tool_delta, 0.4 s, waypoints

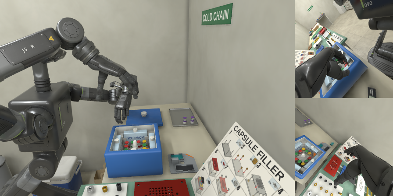R -113 200 552, 0 100 0, 99 0 14, 96, tips 15 -12 123, 21 106 124, 4 106 125, -13 107 122, -28 104 102. L -166 454 863, -3 100 -5, 31 5 95, 27, tips 15 -25 125, 23 -68 126, 6 -68 126, -10 -40 66, -22 -39 60. Base. Camera 628, -2 36 93, 100 6 0

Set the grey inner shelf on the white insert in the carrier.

R500499500500500500500t500500500 L500500500500500500501t500500500i500500500m500500500r500500499l500500500 B482487560
